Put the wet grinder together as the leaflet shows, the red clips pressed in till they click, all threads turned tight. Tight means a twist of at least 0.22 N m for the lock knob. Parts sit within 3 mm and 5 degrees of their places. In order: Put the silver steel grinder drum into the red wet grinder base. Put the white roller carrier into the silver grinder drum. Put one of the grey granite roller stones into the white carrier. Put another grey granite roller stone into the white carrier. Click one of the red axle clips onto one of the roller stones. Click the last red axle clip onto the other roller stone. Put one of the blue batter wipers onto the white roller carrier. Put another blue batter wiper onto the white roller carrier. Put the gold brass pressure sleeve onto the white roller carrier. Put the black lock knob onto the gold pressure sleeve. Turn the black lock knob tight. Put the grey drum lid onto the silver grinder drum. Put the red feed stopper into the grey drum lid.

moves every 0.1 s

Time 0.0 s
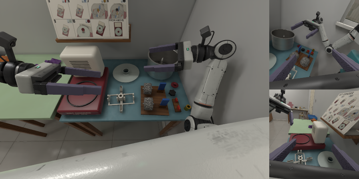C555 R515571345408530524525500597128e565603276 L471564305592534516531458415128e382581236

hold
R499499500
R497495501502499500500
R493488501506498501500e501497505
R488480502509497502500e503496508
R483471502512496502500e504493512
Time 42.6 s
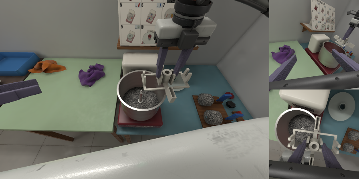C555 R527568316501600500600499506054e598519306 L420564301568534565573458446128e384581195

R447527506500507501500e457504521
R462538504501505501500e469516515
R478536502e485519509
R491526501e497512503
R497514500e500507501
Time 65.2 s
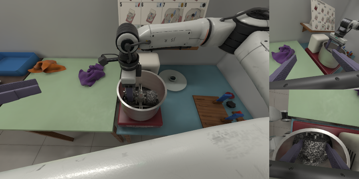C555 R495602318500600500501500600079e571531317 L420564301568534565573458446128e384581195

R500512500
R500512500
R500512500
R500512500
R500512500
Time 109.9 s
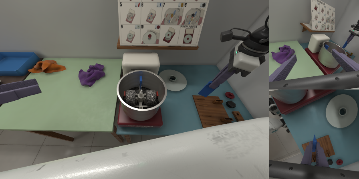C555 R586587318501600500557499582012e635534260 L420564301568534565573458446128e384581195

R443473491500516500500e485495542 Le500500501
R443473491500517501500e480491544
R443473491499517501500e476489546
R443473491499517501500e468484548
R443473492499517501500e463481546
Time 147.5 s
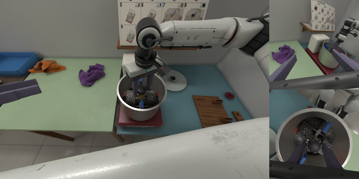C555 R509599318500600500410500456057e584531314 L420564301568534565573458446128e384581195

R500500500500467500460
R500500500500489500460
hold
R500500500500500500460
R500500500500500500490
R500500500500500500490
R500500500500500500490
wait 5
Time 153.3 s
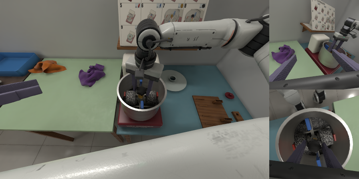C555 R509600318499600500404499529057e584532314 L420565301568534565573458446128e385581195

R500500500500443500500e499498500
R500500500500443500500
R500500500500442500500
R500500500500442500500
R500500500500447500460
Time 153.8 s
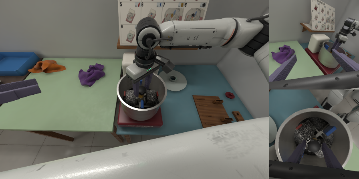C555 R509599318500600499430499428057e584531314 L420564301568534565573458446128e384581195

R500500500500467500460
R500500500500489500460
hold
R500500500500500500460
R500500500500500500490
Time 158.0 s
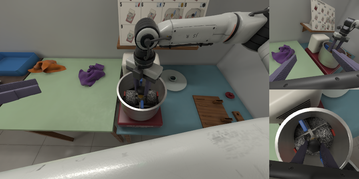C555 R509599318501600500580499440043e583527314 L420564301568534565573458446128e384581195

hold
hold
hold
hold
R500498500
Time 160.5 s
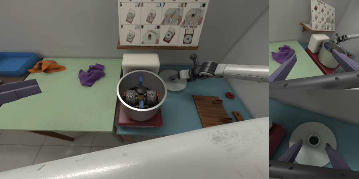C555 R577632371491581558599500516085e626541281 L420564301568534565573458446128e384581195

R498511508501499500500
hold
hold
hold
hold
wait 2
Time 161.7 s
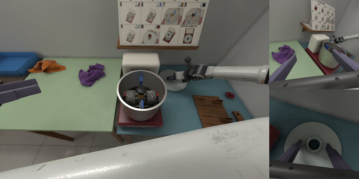C555 R576641378490581558599500516086e620545288 L420564301568534565573458446128e384581195

R498512508500500500460
R500506504500500500460
R500502501500500500460
hold
R500500500500500500460
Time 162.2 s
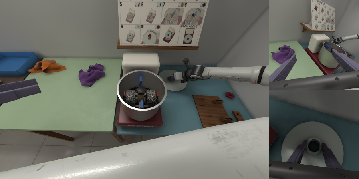C555 R575644380490581558599500516055e618546290 L420564301568534565573458446128e384581195

R500500500500500500460
R500498500500500500490
R500491498500500500490
R500481495500499500490
R501468486500497500500
R501456476500496500500e522478474
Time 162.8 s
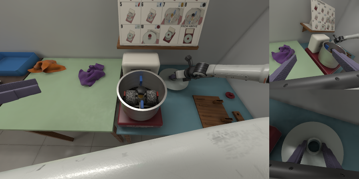C555 R576636376489581558598500518055e622543286 L420564301568534565573458446128e384581195

R501449469500496500500
R500447466500495500500
R499447465500494500500
R497446465500494500500
R492446465500492500500
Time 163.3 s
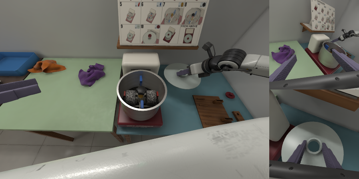C555 R576607358484581557596500527055e634535265 L420563301568534565573458446128e384581195

R487447465500489500500
R481448465500486500500
R475450465500483500500
R468454466500481500500
R460459467500481501500
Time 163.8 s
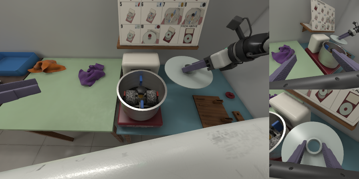C555 R564580339470581551585499552055e637535252 L420563301568534565573458446128e384581195

R450470470500480501500
R443481473500479500500
R438492477500480500500
R436500481500481500500e483482546
R436504482499482501500e477481549
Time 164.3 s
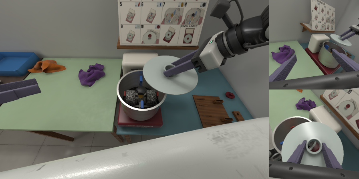C555 R533571325454581536560499580055e632529270 L420564301568534565573458446128e384581195

R438506484500483501500e471483549
R446513486500484501500
R458519489500485501500
R476521494500490501500
R492519498
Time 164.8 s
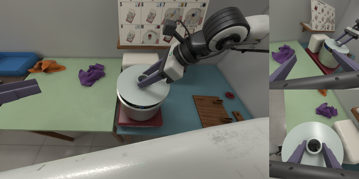C555 R508579318446581521536500593055e619525291 L420564301568534565573458446128e384581195

R499511500500499500500
hold
hold
hold
R501503500
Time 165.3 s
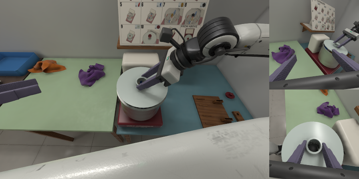C555 R507582318445581521535500594055e618527291 L420564301568534565573458446128e384581195

R501507500
R500509500499500501500
R500509500
R500508500500500500500
R500507500
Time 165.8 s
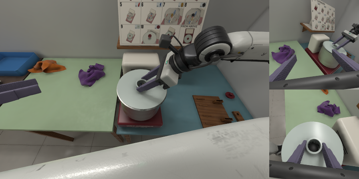C555 R507587318445581520535501594055e619529291 L420564301568534565573458446128e384581195

R500505500
hold
hold
R500500500500500500500
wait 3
R500500500500500500517
hold
hold
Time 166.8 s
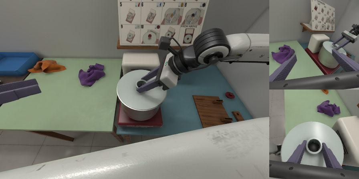C555 R507587318445581521535500594057e618529291 L420564301568534565573458446128e384581195

hold
hold
hold
R500497500
R500490500
R503481501499502500500
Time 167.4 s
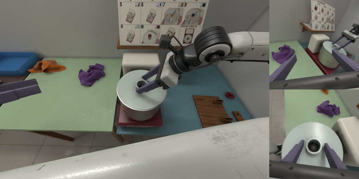C555 R507585318445581521535500594072e619528291 L420564301568534565573458446128e384581195

R510473503499508499500
R522475507499514499497
R542492512499518499500
R557508515498521499500
R563514516498522498500
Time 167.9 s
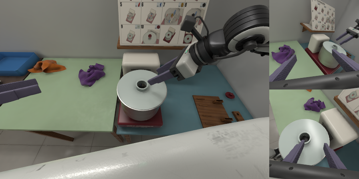C555 R521578322452582531556502583069e628529278 L420564301568534565573458446128e384581195

R563515516498522498495
R563514516498523498500
R564514516498523498500
R563514516498522498500
R563514515498522498496
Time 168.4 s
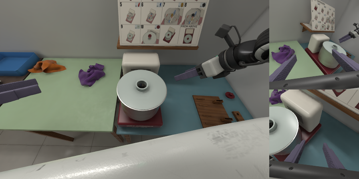C555 R560586332472585545587503548064e637535254 L420564301568534565573458446128e384581195

R564514513498522498500e504508472 Le500500501
R564515510498522498497e502510474
R564515508498523498500
R564516506498523498500
R564516504498522499500
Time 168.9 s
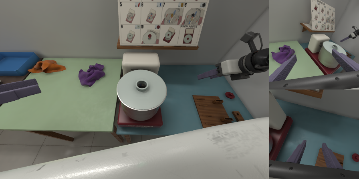C555 R595595337495587549600502507057e638538240 L420564301568534565573458446128e384581195

R564517501498522500495
R564517498498523500500e499503488
R564517496498523500500e499504491
R563517495498522500500e499501496
R562520494498522500495e500499500
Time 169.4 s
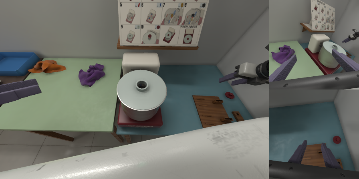C555 R631605336514589543594502465052e638539234 L420564301568534565573458446128e384581195

R560523495498523500500e500500507
R557529498497523500500
R551536503498521500500
R543543506499518500500
R532543509499515500500
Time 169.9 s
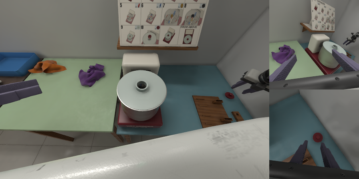C555 R659621335527591531574501433047e638538244 L420564301568534565573458446128e385582195

R521538509499511500500
R511527507500506500500
R505516505500503500500
hold
R500501501
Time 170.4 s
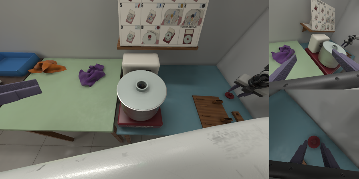C555 R668636339531592526563500423047e636537257 L420564301568534565573458446128e385582195

R499500500
hold
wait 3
R499500500
hold
hold
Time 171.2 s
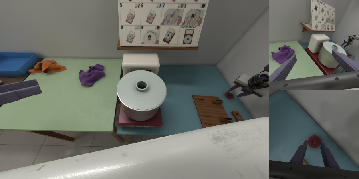C555 R667636339531592526563501423047e636537257 L420564301568534565573458446128e385582195

R504509503500501499500
R508517506
R508519506
R506516504500500500460
R503509502500500500460
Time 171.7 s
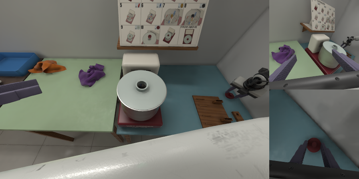C555 R670644341532591525563500422047e634538264 L420564301568534565573458446128e385582195

R501503501500500500460
hold
R500500500500500500460
hold
R500498500
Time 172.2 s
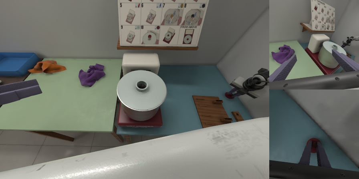C555 R670644341532591525563500422018e634538265 L420564301568534565573458446128e385582195

R500490500500499500500
R498480500500497500500
R487471499500494500500
R474467497500490500500
R458468495500487500500
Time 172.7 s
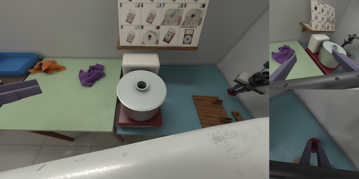C555 R662630340529591529571500430018e636537255 L420564301568534565573458446128e385582195

R444472493500485500500
R438474493500484500500
R437475493500483501500e501504481
R437475492499483501500
R437475492499484501500
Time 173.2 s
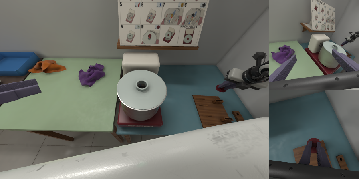C555 R629615336519591537589499455018e638537242 L420564301568534565573458446128e384581195

R437475491499484501500
R437476491499483501500
R436476492499483501500
R436475492499484501500
R436475491500484501500
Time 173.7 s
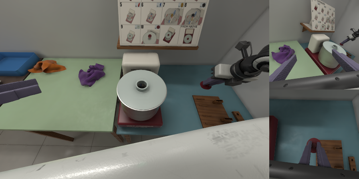C555 R594600332507591541599499484018e638536245 L420564301568534565573458446128e384581195

R437475491500483501500
R437475492499483500500
R437475492499484500500
R437475491499484501500
R438474491500484501500e481483547
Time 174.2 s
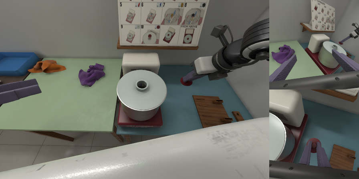C555 R563588327496591541599499513018e633533267 L420564301568534565573458446128e384581195

R438474491500483501500
R438474491500483500500
R438474491499484500500
R437474491499484501500e459473542
R437474491500483501500
